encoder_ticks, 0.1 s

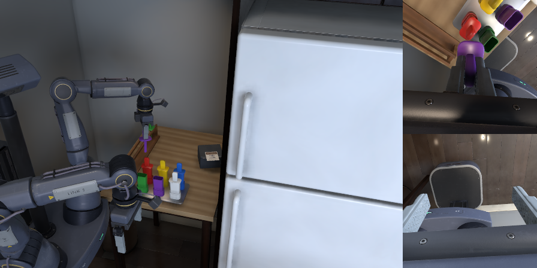R joints -10 14 19 79 -22 97 28, 417 -156 332, 0 0 -100, 0 -100 0, 110. L joints 34 -14 2 99 -14 88 0, 248 421 275, -3 -6 -100, 54 -84 4, 11. Torso joints 495. Base. Camera 743 -785 1114, -17 82 -54, 98 22 3
1935,2211,2261,2950,1794,3149,2363,110,2434,1886,2068,3179,1884,3044,2053,11,495,0,0,2048

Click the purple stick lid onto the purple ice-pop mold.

1935,2211,2261,2950,1794,3149,2363,110,2380,1914,2117,3193,1873,3024,2003,6,495,0,0,2048
